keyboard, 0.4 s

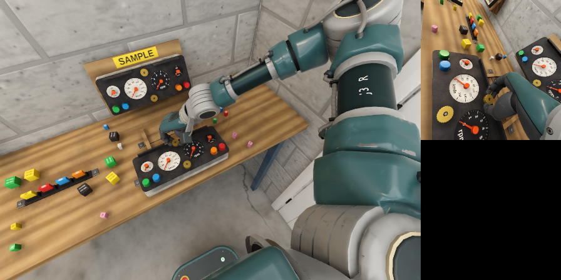R -119 526 356, 1 100 0, -97 1 24, 18, tips 15 31 124, 24 64 125, 6 63 124, -10 43 56, -22 42 51. Base. Camera 592, 0 82 57, 100 0 0

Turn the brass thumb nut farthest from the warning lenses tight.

> s1 e21 x15
